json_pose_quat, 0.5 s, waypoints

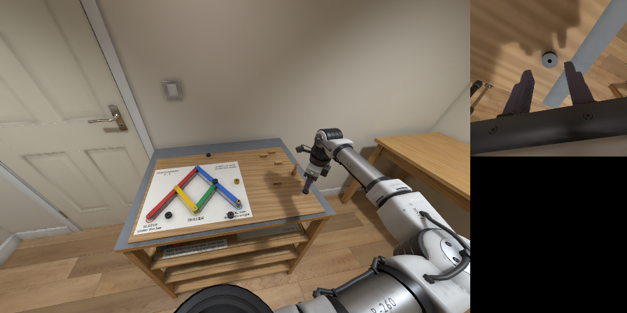R 648 -396 873, 0 0 -100, 66 -76 0, 41. Base. Camera 255 -14 1373, 78 -13 -62, -16 -99 0
{"arm": {"position": [0.648, -0.396, 0.873], "rotation": [0.001, 0.937, 0.350, -0.001], "gripper": 0.041}, "base": [0.000, 0.000, 0.000]}

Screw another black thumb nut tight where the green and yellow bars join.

{"arm": {"position": [0.651, -0.397, 0.827], "rotation": [0.002, 0.937, 0.349, 0.000], "gripper": 0.034}}
